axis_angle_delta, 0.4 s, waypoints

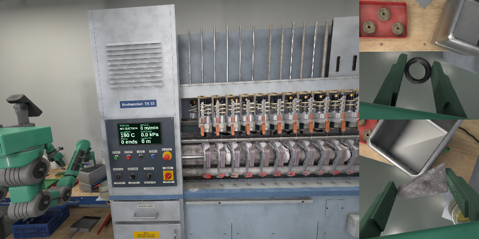R 545 -79 1163, 38 22 -90, 55 -84 3, 79. L 530 155 1172, 38 -7 -92, -19 -98 0, 39. Base. Camera -521 -989 1683, 99 9 -13, 9 -100 -4

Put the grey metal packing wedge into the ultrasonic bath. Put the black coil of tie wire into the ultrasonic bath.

right position: 6.7 6.2 -1.9; rotation: -0.08 0.12 0.99 28.0; gripper: 7.0
left position: 6.4 -3.1 -0.7; rotation: -0.05 -0.55 -0.83 4.0; gripper: 2.9
base: 0.0 0.0 0.0
